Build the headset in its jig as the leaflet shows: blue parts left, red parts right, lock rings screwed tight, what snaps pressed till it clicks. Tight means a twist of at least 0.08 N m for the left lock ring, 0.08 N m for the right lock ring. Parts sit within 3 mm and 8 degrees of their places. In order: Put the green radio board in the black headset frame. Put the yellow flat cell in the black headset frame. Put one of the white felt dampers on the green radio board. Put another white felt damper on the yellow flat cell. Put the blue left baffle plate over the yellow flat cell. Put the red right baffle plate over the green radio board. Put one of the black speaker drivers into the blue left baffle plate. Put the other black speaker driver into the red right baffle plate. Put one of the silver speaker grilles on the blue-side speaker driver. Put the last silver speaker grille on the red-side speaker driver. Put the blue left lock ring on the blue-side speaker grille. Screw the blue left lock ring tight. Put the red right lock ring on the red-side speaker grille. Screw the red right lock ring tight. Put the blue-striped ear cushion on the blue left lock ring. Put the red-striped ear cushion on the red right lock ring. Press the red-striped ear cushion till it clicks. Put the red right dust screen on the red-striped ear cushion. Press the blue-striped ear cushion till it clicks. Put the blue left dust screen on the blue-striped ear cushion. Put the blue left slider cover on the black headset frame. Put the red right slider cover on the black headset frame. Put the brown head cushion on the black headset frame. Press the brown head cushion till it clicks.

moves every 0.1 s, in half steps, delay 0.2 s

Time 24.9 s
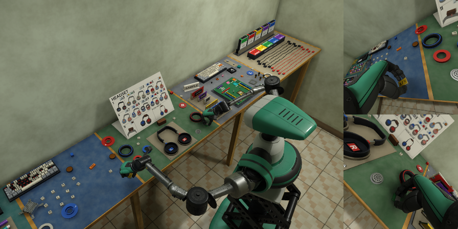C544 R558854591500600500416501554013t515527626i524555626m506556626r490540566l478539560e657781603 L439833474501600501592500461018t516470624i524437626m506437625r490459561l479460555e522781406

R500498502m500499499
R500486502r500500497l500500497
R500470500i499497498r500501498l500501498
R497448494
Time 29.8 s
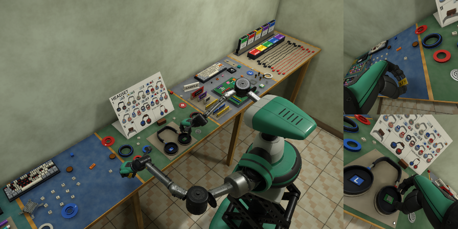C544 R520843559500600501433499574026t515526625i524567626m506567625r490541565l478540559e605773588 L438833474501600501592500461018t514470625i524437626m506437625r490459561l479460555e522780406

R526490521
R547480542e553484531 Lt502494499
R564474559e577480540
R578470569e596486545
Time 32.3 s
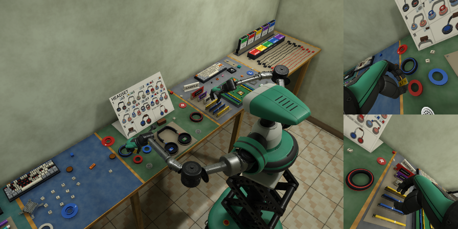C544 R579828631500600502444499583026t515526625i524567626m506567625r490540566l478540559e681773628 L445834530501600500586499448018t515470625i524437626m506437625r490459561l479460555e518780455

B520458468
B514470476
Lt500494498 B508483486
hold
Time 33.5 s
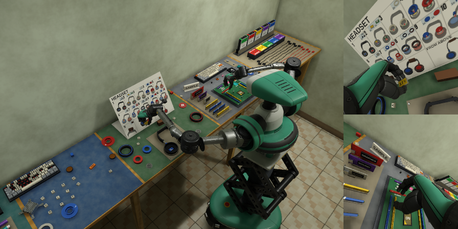C544 R602828660500600501454499589026t515526625i524567626m506567625r490540566l478540559e700773643 L457833576501600500579500438018t515470624i524437626m506437625r490459561l479460555e520780488

hold
R514502510i500501500m500501500 L512500490500502500500
R530504521t500494500i500507500m500507500 L525504473500504500500
R558506536t500488500i500512500m500513500 L545506449500506500500
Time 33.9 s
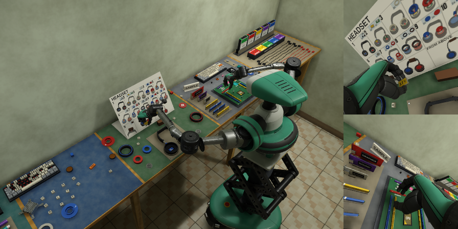C544 R602828660500600502454499589026t515526625i524567626m506567625r490540566l478540559e700773643 L456833575501600500579500438018t515470624i524437626m506437625r490459561l479460555e520781486

R579506550t500484500i500516500m500516500 L562508429500508502500
R593506560t500482500i500517500m500517500 L574510417500510502500
R596504565t500482500i500518500m500517500 L579512412500512500500
R598504567498500500500t500486499i500514499m500514500 L579514412498512498500
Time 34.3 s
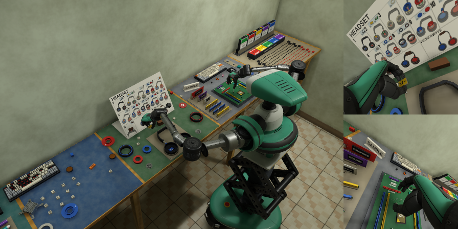C544 R615830668500600502454499589054t515513625i524581626m506582625r490540566l478540559e714780636 L466835564500600500576501435018t515470624i524437626m506437625r490459561l479460555e526783469

R598504567 L577514414498512498500
R598502565 L576516416498512500500e576522416
R596502565 L569516422500510500500e577522422
R596502565 L554514439500508498500e563518443
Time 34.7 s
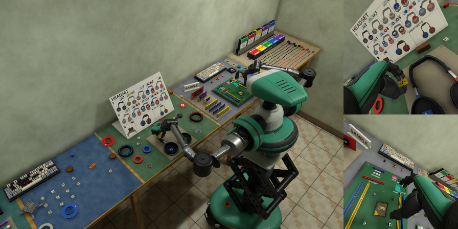C544 R635830682500600501454499589086t515497624i524598625m506598625r490540566l478540559e727788626 L482838546499600500570501429018t515470624i524437626m506437625r490459561l479460555e539788450

R596502567e521524470 L535508461500506498500e540512466
R596504567 L517506481
R596504567498500500500
R596504567 L500500500
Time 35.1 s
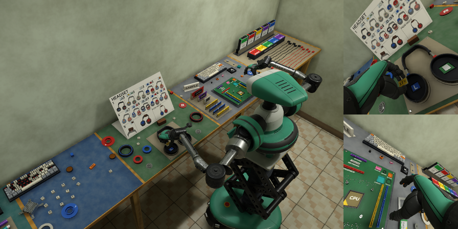C544 R655831696500600501454499589087t515496624i524598625m506598625r490540566l478540559e732793619 L492840535499600500566501425018t515470624i524437626m506437625r490459561l479460555e549790442

R596502565
R598502565
R596504565e493502507
R592512564
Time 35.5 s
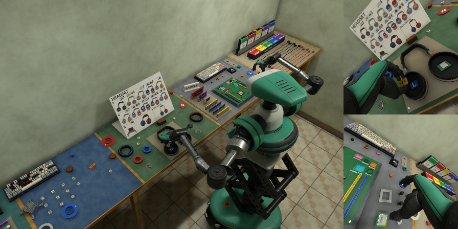C544 R675831710500600500454500589087t515496624i524598625m506598625r490540566l478540559e733792618 L493840535499600500566500425018t515470624i524437626m506437625r490459561l479460555e549790442

R585524559
R575544551
R561560541
R544556528
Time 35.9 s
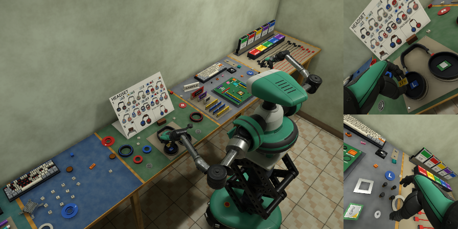C544 R694835723500600500455500589087t515496624i524598625m506598625r490540566l478540559e730791622 L493840535499600500566500425018t515470624i524437626m506437625r490459561l479460555e549791442

R526540519
R512520510
hold
hold
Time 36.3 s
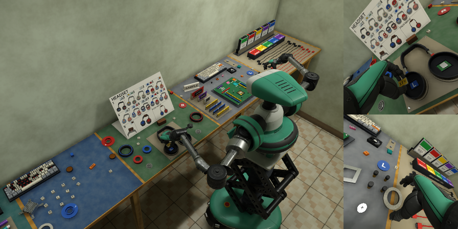C544 R702845728500600500455500589087t515496624i524598625m506598625r490540566l478540559e728789625 L493840535499600500566500425018t515470624i524437626m506437625r490459561l479460555e549791442

hold
R496508501 L505508503
R492518501498500500500 L511518506502498500500
R490528502 L516528507504498501500
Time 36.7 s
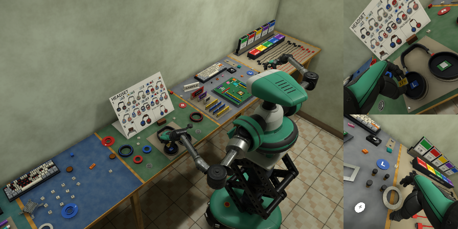C544 R702846729500600501455500589087t515496624i524598625m506598625r490540566l478540559e727789625 L493840535499600500566500425018t515470624i524437626m506437625r490459561l479460555e549791442

R492530501 L516532507
R498526500 L511532504
R500518500 L504530501
L500524500
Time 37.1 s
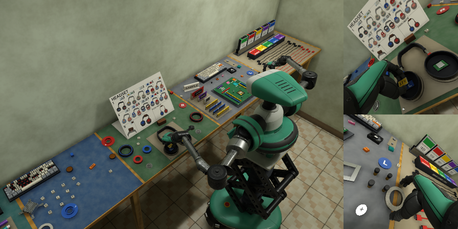C544 R700851729500600499455501589087t515496624i524598625m506598625r490540566l478540559e726789627 L495846536499600502567502426018t515470624i524437626m506437625r490459561l479460555e550790442

L500518500
L500510500
R500500500
L500500498500498500500
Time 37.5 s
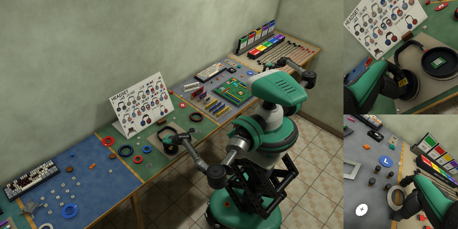C544 R700853729500600500455500589087t515496624i524598625m506598625r490540566l478540559e726789627 L496851536499600501567502426018t515470624i524437626m506437625r490459561l479460555e549790442

hold
hold
R500500500t500504500i500495500m500497500 L500498500t501495499i500502499
R498502500t500506500i500493500m500492500 L500496500t500498500i500501500m500501500
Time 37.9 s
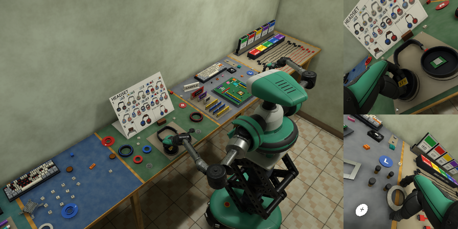C544 R700853729500600500455500589087t515496624i524598625m506598625r490540566l478540559e726789627 L496851536499600501568502426018t515470624i524437626m506437625r490459561l479460555e549790442

Ri500493500m500490500 Lt500501500i500499500m500499500
Rt500505500i500493500m500495500 Lt500501500i500499500m500498500
Rt500502500i500497500m501500500 L500496500t500502500i500498500m500498500
Rt500505501i500497501m500499500r500501498l501500499 L500492500t500502500i500497500m500497500
Rr500500497l501500498 L498478498i500496500m500498500r500500501l500500501
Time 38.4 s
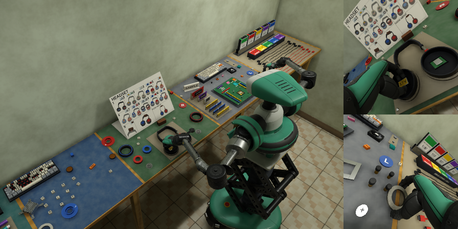C544 R700853729500600499455500589072t515502624i524589625m506590625r490540566l478540559e726789627 L496851536499600501568502426021t515472625i524436626m506435625r490459561l479460555e549790442

Rt500506500i500497500 L493466495i500498500r500500502l500500502
Rt500505500m500498500r500500497l500500498 L490462490
Rl500500498 L488470488r500500502l500500502
R500498500i499497500 L492482491r500500502
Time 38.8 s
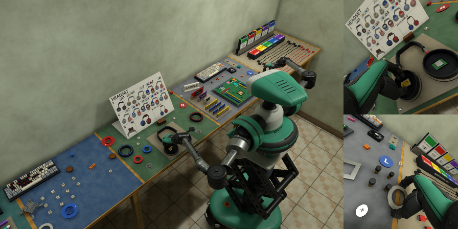C544 R700853729500600500455500589071t515504625i524589625m506590625r490540563l479540557e726789627 L495846536499600502568502426026t515473625i524432626m506433625r490459562l478460556e550790441

R500494500r500501499
R500478500 Lr500500502l500500501
R500462500
R497446493500494502500
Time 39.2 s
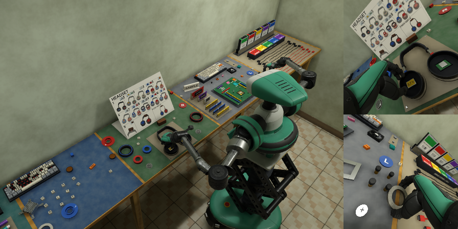C544 R700853729500600500455500589070t515504625i523588625m506589626r490541561l479540556e726789627 L493843534499600502568502426026t515473625i524432626m506433625r490459565l478460558e551790441

R493438483500482500500 Ll501501501
R481446465500462500500
R470460447500442500500
R463474434500426500500t500504500i500497500m500498499
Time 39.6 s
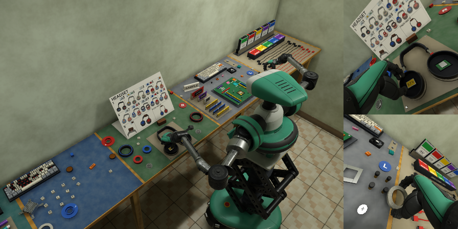C544 R699841727500600500447500585069t515505625i523588625m506589626r490541561l479540555e728789625 L493843534499600502568502426026t515473625i524432626m506433625r490459566l479460559e551790441

R458478427500418502500
R457482423498416502500
R457484423498416500500
R457484425498418500500t500504500i500496500m500498500
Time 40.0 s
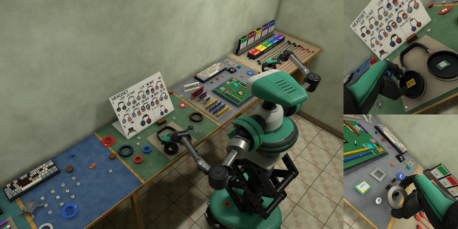C544 R691836713500600501412500548068t515505625i523588625m506588625r490541561l479540555e730790622 L493843534499600502568502426026t515473625i524432626m506433625r490459566l479461559e551790441

R458484431498422500500
R467488445498438500500
R478492461498456500500
R488496480498476500500i500498500
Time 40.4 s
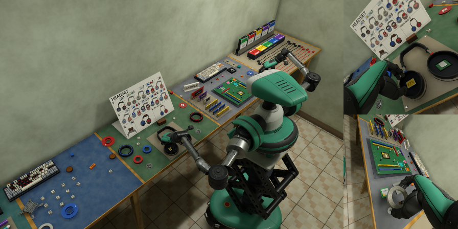C544 R683833699500600500400500494067t515506624i524587625m506588625r490541561l479540555e729789624 L493843534499600502568502426026t515473625i524432626m506433625r490459566l479461559e551790441

Rt500503500
R500500498t500502500i500499500r499500501
Rl500500501
Rt500501500m500500501r500500502 L500500500t500497500i499504500m500503500
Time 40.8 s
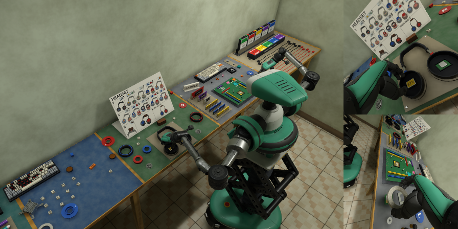C544 R681832695500600500402500479066t515506624i524586625m506587625r490541561l479540555e728788625 L493843534499600502568502426026t515473625i524432626m506433625r490459566l479461559e551790441

R500500500l500500501 L500502502t500494500i499506500m500505500
Rl501500501 L502504502i500506500
Rr500500501 L505508503500500498500t500495500i500506500m500505500e496508501
L505510505t500495500i500506500m500505500
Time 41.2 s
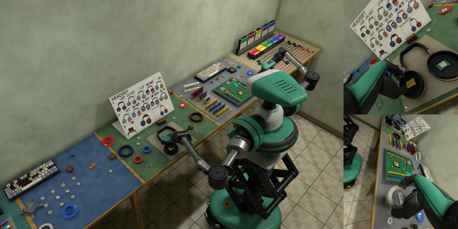C544 R681832695500600499402500479066t515506624i524586625m506588626r490541563l479540557e728788625 L494843534499600502568502426016t515469625i523438626m506437625r490459566l479461559e550790441

R500500500l500500501 L505508507t500495500i500506500m500505500
L507510505498500498500t500495500i500507500m500505500
L507510505t500495500i500507500m500505500
L505512505t500495500m500505500
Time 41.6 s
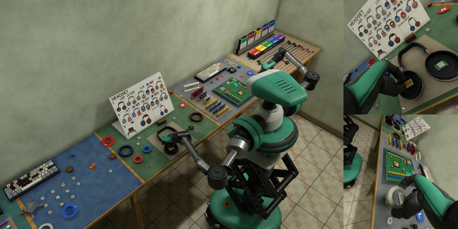C544 R681832695500600499402500479066t515506624i524586625m506588626r490541564l479540558e728788625 L495845535500600501568501426004t515463625i524445626m506443625r490459566l479461559e550791442

Rt501501500r500500501 L503514504t500495500m500505500
L500514500t500495499i499503499m500503499r500500499l500500499
L500514500t501495498m500502499r500500497l500500498
Rt500501500 L500516500l500500498
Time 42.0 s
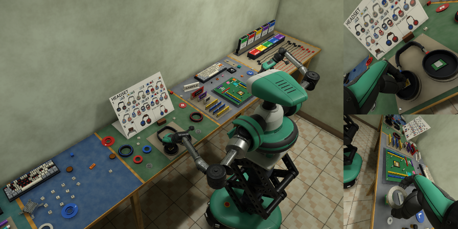C544 R681832695500600499402500479066t515506624i524586625m506588626r490541564l479540558e728788625 L496848536500600500568500426000t515459625i524449626m506448626r490459566l479461559e549790442

L500514500l500499498
L498512500r500500498l500499498
L498512498
Li500502499r499499498
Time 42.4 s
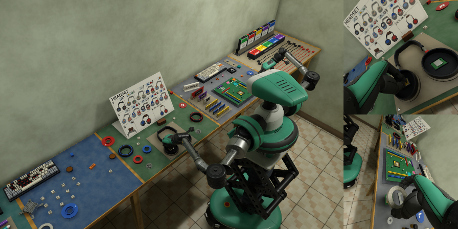C544 R681832695500600500402500479067t515506624i524586625m506588626r490541565l479540558e728788625 L496850536500600501568501426000t515458624i523450626m506449625r490459563l479460557e548790442

L501510496m500501500l500500499
hold
L504510497
hold
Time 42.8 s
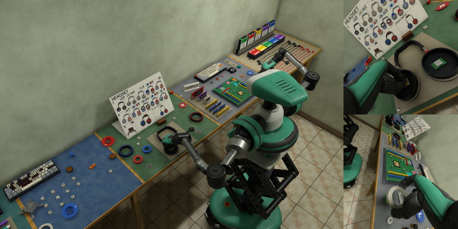C544 R681832695500600499402500479067t515506624i524586625m506588626r490541565l479540558e728788625 L496850536499600501568501426000t515458624i524450625m506449625r490459561l478460555e549790442

L502504500
L500498500
L495482497
L492464491
L490460488
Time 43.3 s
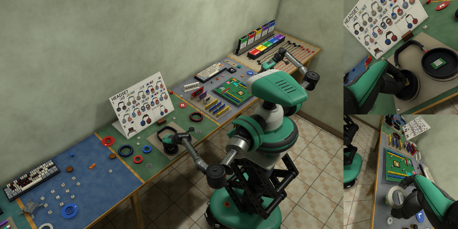C544 R681832695500600499402500479067t515506624i524586625m506588626r490541565l479540558e728788625 L495849536500600500568500426000t515458624i524450625m506449625r490459561l478460555e549790442

Rt499501500 L487468486
L490482490
hold
Rt500501500
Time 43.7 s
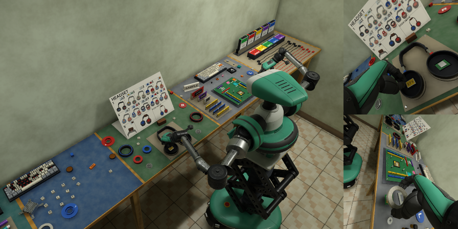C544 R681832695500600500402500479066t515506624i524586625m506588626r490541565l479540558e728788625 L493842534500600500568500426000t515458624i524450625m506449625r490459561l478460555e550790441

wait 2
B500503500
B501509500
B502517500
B503524500
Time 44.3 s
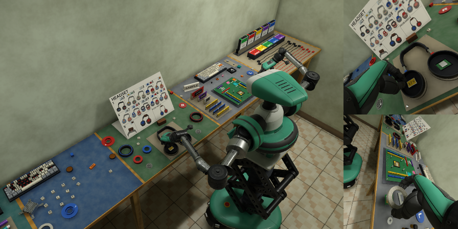C544 R681833695500600499402500479067t515506624i524586625m506588626r490541565l479540558e727788624 L493842534500600500568500426000t515458624i524450625m506449625r490459561l478460555e549790440

B503530500
Rt501501500 B504536500
B505542500
B505548500
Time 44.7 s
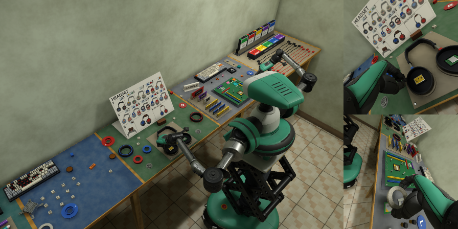C544 R672832688500600499402500479067t515506624i524586625m506588626r490541565l479540558e717788617 L484842527500600500568500426000t515458624i524450625m506449625r490459561l478460555e539790434

L496502499 B505553499
Rt500501500 B506557499
B507561500
B507564500
